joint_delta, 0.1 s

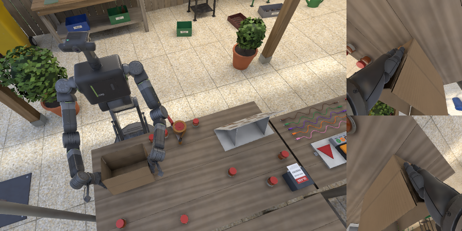R joints 54 13 -28 56 59 -104 114, 557 -91 153, -9 89 -44, -15 -45 -88, 30, tips 56 104 74, 27 143 97, 4 154 102, -18 145 97, -39 122 85. L joints 54 13 -29 58 60 -102 117, 557 81 154, -6 -89 -45, 16 -45 88, 30, tips 56 -104 74, 27 -144 96, 4 -154 101, -17 -145 97, -40 -123 85. Torso joints 378. Base. Camera 946 230 1281, -52 12 -84, 30 95 -5

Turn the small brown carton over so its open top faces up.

R558472452336540526458497t499500500i500498502m501496504r502496505l500499502 L552473454344544519451499t499501501i500502503m499502502r500501501l500500500 T501 B500500500
